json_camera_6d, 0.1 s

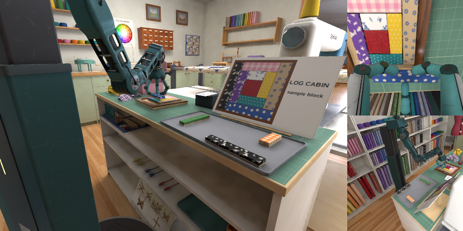R -92 -114 978, 0 95 31, 8 31 -95, 37, tips 0 -25 136, 21 12 135, -26 15 138. Base. Camera 261, -1 -95 -31
{"arm": {"position": [-0.092, -0.114, 0.978], "rotation": [0.997, -0.027, 0.073, 0.078, 0.306, -0.949], "gripper": 0.037, "thumb": [0.000, -0.025, 0.136], "index": [0.021, 0.012, 0.135], "middle": [-0.026, 0.015, 0.138]}, "base": [0.000, 0.000, 0.000]}

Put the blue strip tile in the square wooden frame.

{"arm": {"position": [-0.121, -0.114, 1.005], "rotation": [0.997, -0.026, 0.069, 0.074, 0.314, -0.947], "gripper": 0.022, "thumb": [0.000, -0.022, 0.135], "index": [0.018, 0.010, 0.134], "middle": [-0.017, 0.010, 0.133]}, "base": [0.000, 0.000, 0.000]}
